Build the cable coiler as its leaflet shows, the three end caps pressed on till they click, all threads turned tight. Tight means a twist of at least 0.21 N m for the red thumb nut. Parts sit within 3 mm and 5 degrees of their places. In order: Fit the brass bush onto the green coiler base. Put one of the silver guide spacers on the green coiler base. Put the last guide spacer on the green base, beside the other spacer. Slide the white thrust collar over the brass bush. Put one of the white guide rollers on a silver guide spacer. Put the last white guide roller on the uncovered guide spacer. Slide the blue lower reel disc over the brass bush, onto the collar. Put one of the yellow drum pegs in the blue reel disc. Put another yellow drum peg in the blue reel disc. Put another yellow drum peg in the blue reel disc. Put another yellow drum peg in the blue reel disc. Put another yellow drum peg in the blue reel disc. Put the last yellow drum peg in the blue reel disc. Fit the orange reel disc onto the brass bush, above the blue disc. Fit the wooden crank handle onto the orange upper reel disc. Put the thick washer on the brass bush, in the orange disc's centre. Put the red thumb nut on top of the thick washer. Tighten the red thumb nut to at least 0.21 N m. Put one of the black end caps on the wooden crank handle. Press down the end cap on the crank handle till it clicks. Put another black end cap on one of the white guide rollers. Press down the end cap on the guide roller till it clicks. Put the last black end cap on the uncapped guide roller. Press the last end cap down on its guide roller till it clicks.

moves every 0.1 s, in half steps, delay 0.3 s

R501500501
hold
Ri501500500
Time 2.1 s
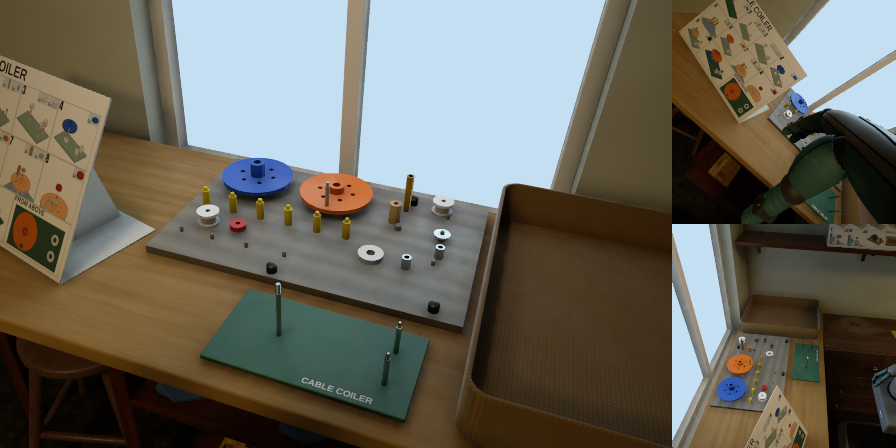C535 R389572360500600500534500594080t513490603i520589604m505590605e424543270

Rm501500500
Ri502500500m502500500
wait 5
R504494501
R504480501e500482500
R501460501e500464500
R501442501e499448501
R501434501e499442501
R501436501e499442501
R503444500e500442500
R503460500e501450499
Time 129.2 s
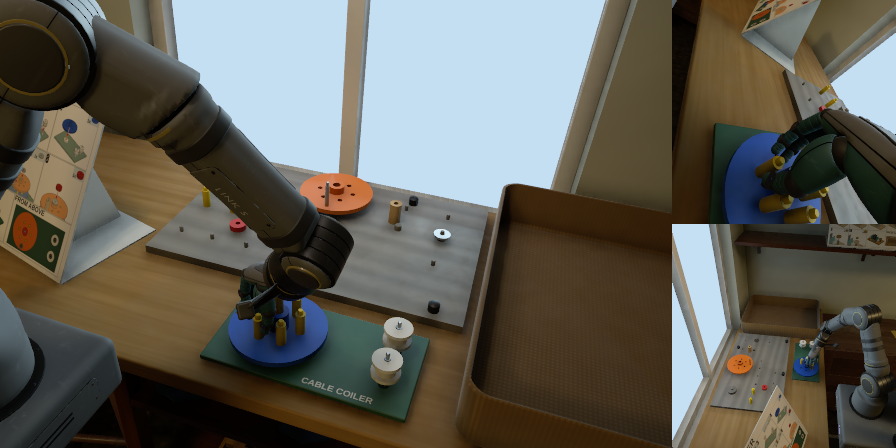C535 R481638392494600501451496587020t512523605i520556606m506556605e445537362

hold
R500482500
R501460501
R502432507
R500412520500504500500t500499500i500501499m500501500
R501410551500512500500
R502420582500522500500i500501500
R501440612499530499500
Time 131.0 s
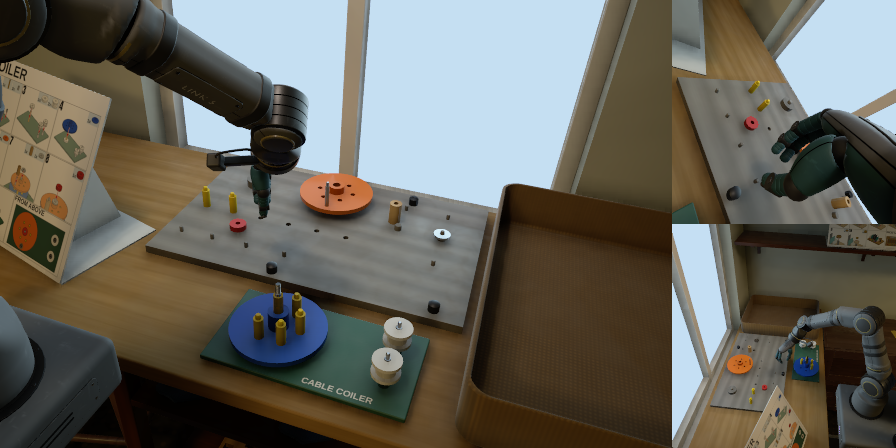C535 R478617435496600501489499599022t512522604i520556605m506557605e431530370

R438542626500544497500
R437552615498544496500
R441562599500538494500
R455562570501528496500
R471558544
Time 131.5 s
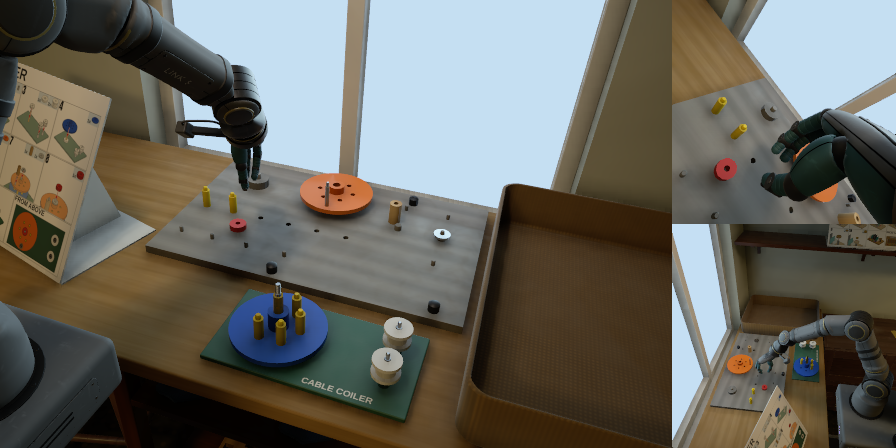C535 R468623461498600500517501599022t512522604i520556605m506557605e429533382

R485540522
hold
hold
hold
hold
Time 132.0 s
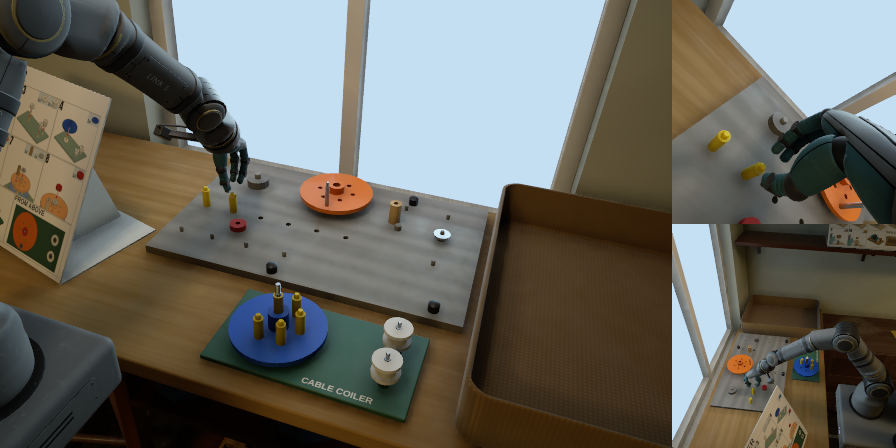C535 R460633474500600500534500594022t512522604i520556605m506557605e423539394

hold
R501516499
R501530499t500502500i500497500m500498500
R501538499t500504500i500495500m500495500
R503534500t500504500i500494500
R500524500t500504500i500494500m500495500
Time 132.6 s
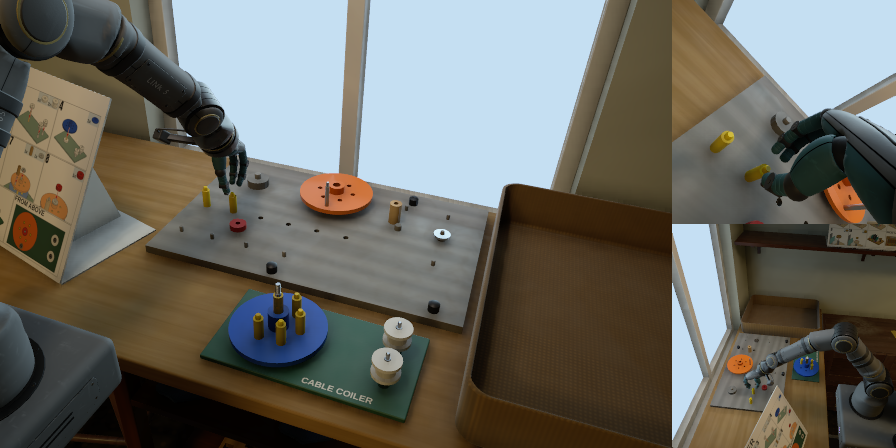C535 R460635475500600500535500594022t512522604i520556605m506557605e424540395

R500512500t500503500i500494500m500495500
Rt500503500i500494500m500495500
Rt500499500i500494499m500497500
Rt500502499i500498499m500499499
Rt501507498i499498499m499498499
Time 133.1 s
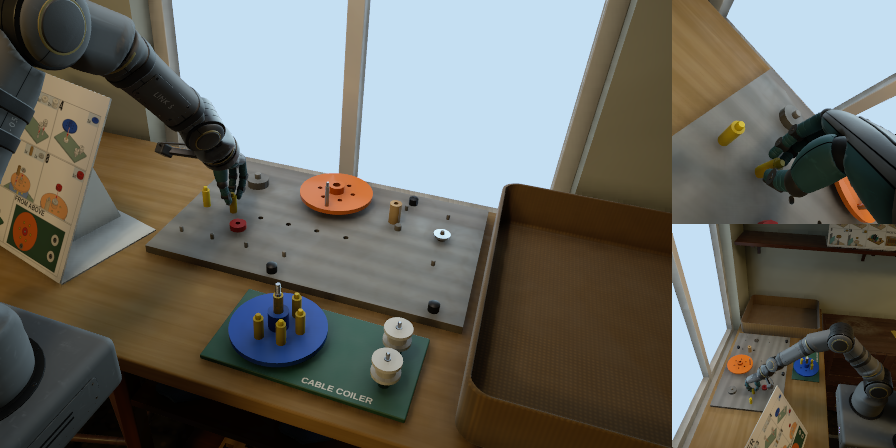C535 R460641475500600500534500594010t513527604i520549606m506550605e427542396

hold
Rt501505499
R500496500t500504499m500498499
R500484500
R503468497
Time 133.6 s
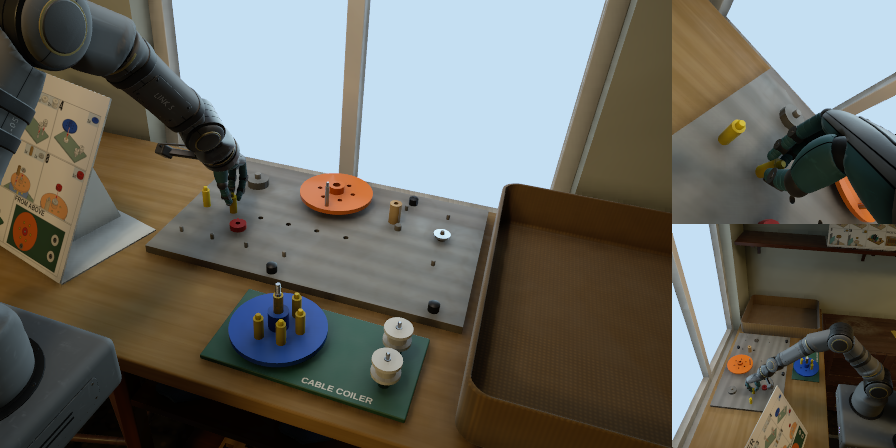C535 R460641475500600500535500594007t513527604i520546606m505549605e427542396

R511454477
R522448451500502500500
R535452417
R546460391500504500500
R551470374500506500500
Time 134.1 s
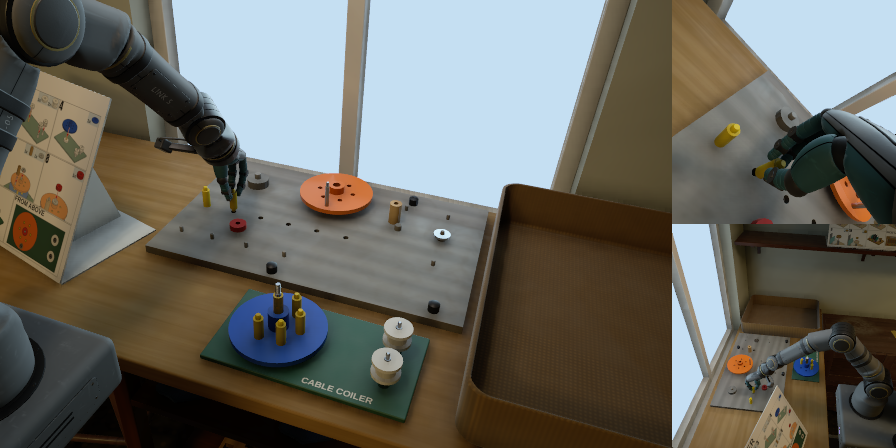C535 R460637474500600500535500594008t513527604i520547606m505549605e426540395

R551478366t500505499i499497499m500497499
R549484362499506499500t500506499i499496499e506468409
R546490359e497472417
R542496358499506501500
R538500356
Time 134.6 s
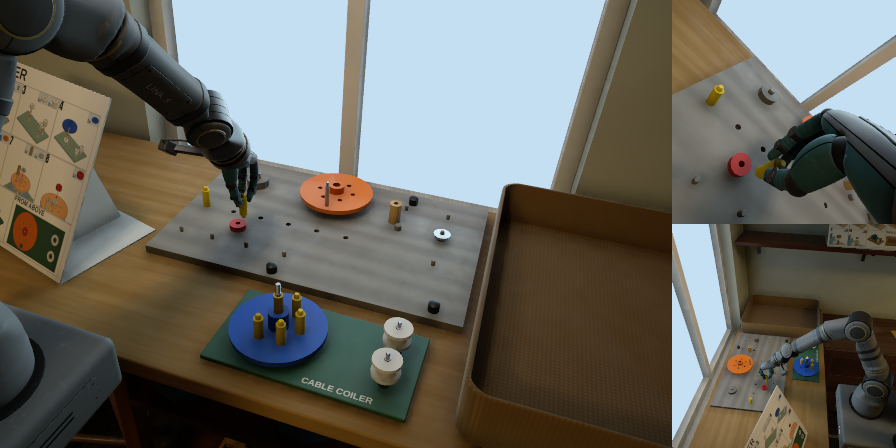C535 R468630454500600501537499593008t513527604i520547606m505549605e429532379

R534504355500506500500
R528508355
R521514359500504500500
R514520370
R506526395499502501500
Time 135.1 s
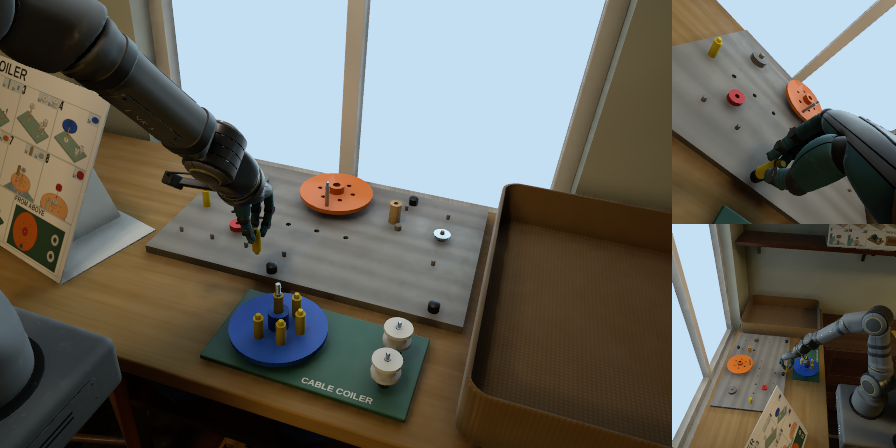C535 R476629427500600500540500591007t512528604i520546606m505549605e427527364

R503530425
R499524458
R500514480
hold
hold
